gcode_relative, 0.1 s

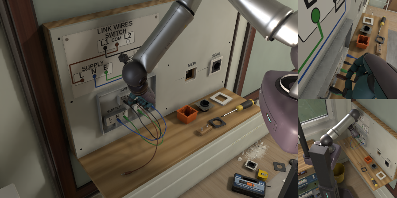R 551 -157 188, 47 -14 -87, -68 -69 -26, 0, tips 15 39 104, 19 52 107, 7 44 65, -10 40 58, -21 40 53. Base. Camera 381 665 802, 11 -81 -57, -99 -14 0

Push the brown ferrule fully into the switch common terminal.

G91 G1 X-0.6 Y1.1 Z-0.4 A0.0 B0.0 C0.0 S0.6
